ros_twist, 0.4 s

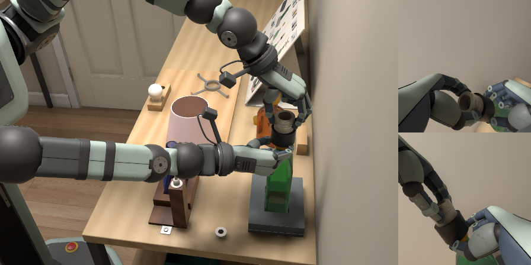R 661 244 988, 25 95 -20, 97 -26 -1, 14, tips 13 21 104, 13 58 105, 5 38 53, -8 36 46. L 663 247 1046, 0 0 -100, -98 -19 0, 30, tips 14 -18 104, 20 -60 105, 5 -61 105, -9 -34 50. Base. Camera 829 -372 1545, -38 67 -64, 89 46 -5

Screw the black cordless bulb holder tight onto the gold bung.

right_twist: {linear: {x: 0.000, y: 0.001, z: 0.000}, angular: {x: 0.00, y: 0.00, z: 0.00}}
right_gripper: {position: 0.000}
right_thumb: {thumb_x: 0.000, thumb_y: 0.000, thumb_z: 0.000}
right_index: {index_x: 0.000, index_y: 0.000, index_z: 0.000}
right_middle: {middle_x: 0.000, middle_y: 0.000, middle_z: 0.000}
right_ring: {ring_x: 0.000, ring_y: 0.000, ring_z: 0.000}
left_twist: {linear: {x: -0.001, y: -0.008, z: 0.000}, angular: {x: 0.00, y: 0.01, z: -2.02}}
left_gripper: {position: 0.015}
left_thumb: {thumb_x: 0.000, thumb_y: 0.000, thumb_z: 0.000}
left_index: {index_x: 0.000, index_y: 0.000, index_z: 0.000}
left_middle: {middle_x: 0.000, middle_y: 0.000, middle_z: 0.000}
left_ring: {ring_x: 0.000, ring_y: -0.002, ring_z: -0.002}
cmd_vel: {linear: {x: 0.000, y: 0.000}, angular: {z: 0.000}}
